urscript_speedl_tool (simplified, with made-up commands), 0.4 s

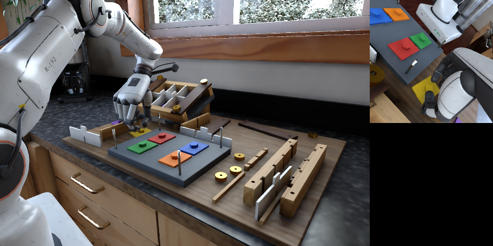R -167 303 816, 0 100 0, -38 0 -93, 13, tips 24 42 155, 25 91 156, 9 62 105, -14 57 94, -30 55 85. Base. Camera 334, -1 33 94, 100 3 0

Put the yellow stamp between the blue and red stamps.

speedl(in_tool([0.000, 0.000, 0.022, 0.00, 0.00, 0.00]), a=5)
rq_move(231)
set_thumb([0.000, 0.000, 0.000])
set_index([0.000, 0.000, 0.000])
set_middle([0.000, 0.000, 0.000])
set_ring([0.000, 0.000, 0.000])
set_little([0.000, 0.000, 0.000])
set_base([0.000, 0.000, 0.000])
